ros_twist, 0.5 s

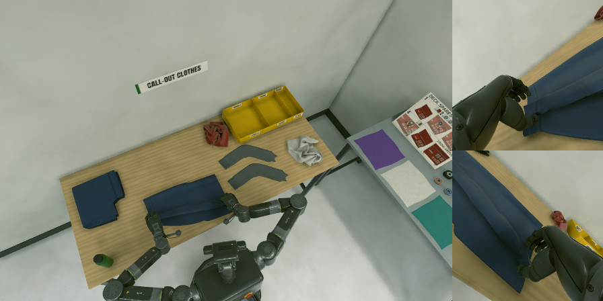R 428 -192 36, 20 3 -98, 97 13 20, 43, tips 14 18 124, 21 76 125, 4 76 125, -13 77 122, -28 79 109. L 533 218 42, 53 0 -85, -85 0 -53, 43, tips 15 -18 124, 21 -76 125, 4 -76 126, -12 -76 122, -28 -79 109. Base. Camera -10 100 1736, 40 -24 -88, -45 -89 4

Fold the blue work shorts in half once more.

right_twist: {linear: {x: 0.024, y: 0.023, z: 0.057}, angular: {x: -0.02, y: 0.20, z: -0.17}}
right_gripper: {position: 0.061}
right_thumb: {thumb_x: 0.000, thumb_y: -0.013, thumb_z: 0.000}
right_index: {index_x: 0.000, index_y: 0.013, index_z: 0.000}
right_middle: {middle_x: 0.000, middle_y: 0.014, middle_z: 0.000}
right_ring: {ring_x: 0.000, ring_y: 0.014, ring_z: 0.000}
right_little: {little_x: 0.000, little_y: 0.012, little_z: 0.000}
left_twist: {linear: {x: 0.012, y: -0.031, z: 0.056}, angular: {x: 0.02, y: 0.41, z: -0.10}}
left_gripper: {position: 0.060}
left_thumb: {thumb_x: 0.000, thumb_y: 0.012, thumb_z: 0.000}
left_index: {index_x: 0.000, index_y: -0.013, index_z: 0.000}
left_middle: {middle_x: 0.000, middle_y: -0.013, middle_z: 0.000}
left_ring: {ring_x: 0.000, ring_y: -0.012, ring_z: 0.000}
left_little: {little_x: 0.000, little_y: -0.012, little_z: 0.000}
cmd_vel: {linear: {x: 0.000, y: 0.000}, angular: {z: 0.000}}
